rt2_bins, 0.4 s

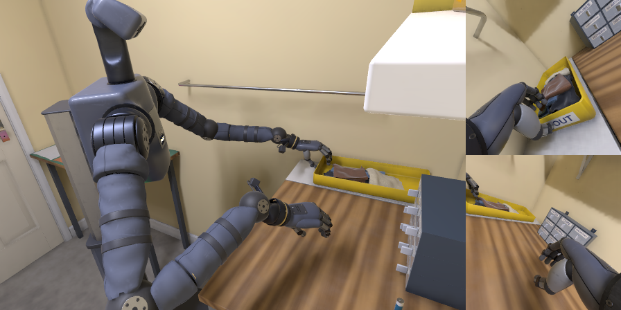R 505 -256 233, 33 18 -93, 94 -2 34, 32, tips 15 24 124, 21 71 125, 4 71 125, -13 70 121, -27 73 109. L 733 158 186, 45 -18 -88, -79 39 -48, 38, tips 15 -20 124, 21 -73 125, 4 -73 125, -13 -73 121, -27 -76 109. Base. Camera 240 -817 768, 11 89 -44, 98 -16 -8

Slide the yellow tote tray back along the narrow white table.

0 128 128 128 128 128 128 170 128 128 128 128 128 128 128 128 128 128 128 128 128 128 128 132 124 128 128 128 128 157 128 128 128 128 128 128 128 128 128 128 128 128 128 128 128 128 128 128
